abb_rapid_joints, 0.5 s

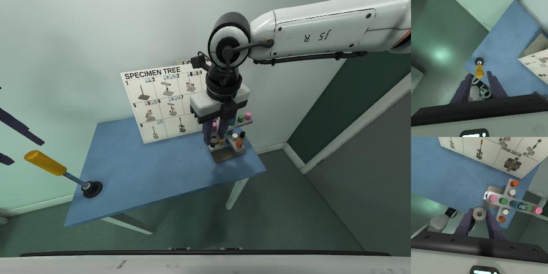R joints 114 20 -104 103 -73 77 51, 419 -27 983, 8 4 -100, 49 -87 0, 39. L joints 147 85 -120 116 -73 112 97, 324 409 1059, 0 0 -100, 89 -46 0, 46. Torso joints 343. Base. Head 0 50. Camera 147 0 1308, 64 0 -76, 0 -100 0
T_ROB_R: MoveAbsJ [113.9,19.5,-103.6,103.3,-73.2,77.0,50.9], vmax, fine, tool0;
T_ROB_R: g_MoveTo 38.6;
T_ROB_L: MoveAbsJ [147.4,84.7,-120.2,116.5,-72.7,111.7,96.7], vmax, fine, tool0;
T_ROB_L: g_MoveTo 46.3;
Set_torso [342.9];
Set_base [0.0,0.0,0.0];
Set_head [-0.1,49.8];

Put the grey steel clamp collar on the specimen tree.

T_ROB_R: MoveAbsJ [116.9,25.0,-100.7,89.0,-68.6,87.6,34.2], vmax, fine, tool0;
T_ROB_R: g_MoveTo 28.7;
T_ROB_L: MoveAbsJ [147.0,85.0,-120.3,117.0,-73.2,111.2,97.5], vmax, fine, tool0;
